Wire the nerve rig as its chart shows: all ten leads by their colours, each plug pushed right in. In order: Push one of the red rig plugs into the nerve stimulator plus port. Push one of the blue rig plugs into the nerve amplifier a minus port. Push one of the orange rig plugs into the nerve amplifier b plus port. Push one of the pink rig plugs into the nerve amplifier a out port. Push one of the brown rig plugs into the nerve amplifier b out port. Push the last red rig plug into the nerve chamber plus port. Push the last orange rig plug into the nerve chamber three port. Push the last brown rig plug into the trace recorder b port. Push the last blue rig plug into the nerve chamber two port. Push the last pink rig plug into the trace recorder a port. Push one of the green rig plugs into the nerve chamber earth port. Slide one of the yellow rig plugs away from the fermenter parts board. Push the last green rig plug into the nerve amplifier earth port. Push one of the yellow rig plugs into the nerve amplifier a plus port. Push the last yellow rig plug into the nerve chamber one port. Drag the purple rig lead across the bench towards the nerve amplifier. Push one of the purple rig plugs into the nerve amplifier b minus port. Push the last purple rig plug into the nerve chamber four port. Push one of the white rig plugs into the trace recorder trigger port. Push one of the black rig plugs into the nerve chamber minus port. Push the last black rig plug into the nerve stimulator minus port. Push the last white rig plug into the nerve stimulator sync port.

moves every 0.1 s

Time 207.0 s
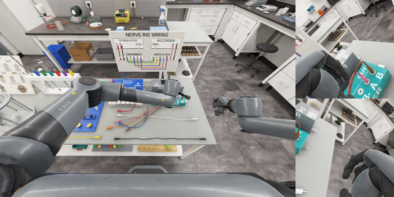C552 R600630331500600500535500594009t518529607i526564609m506544575r487540567e623527243 L543632363505599511462512408027t517475624i525431625m506431624r487460567e445569311 E500552

L458494487497483501500
L457495487497483501500e472498498
L457495487496482501500e473497497
L458494487496482501500e474498495
L459494487497483501500e475499494
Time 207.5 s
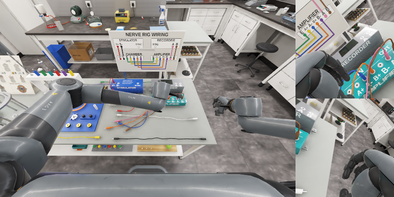C552 R600630331500600500535500594009t518529607i526564609m506544575r487540567e623527243 L520628356502600506493507400027t517475624i525431625m506431624r487460567e429569309 E500552

L459495487497483501500e475499493
L458494488497482501500e475499492
L458494487496482501500e476499491
L459495488496483501500e476499490
L466496490497486501500e480499491
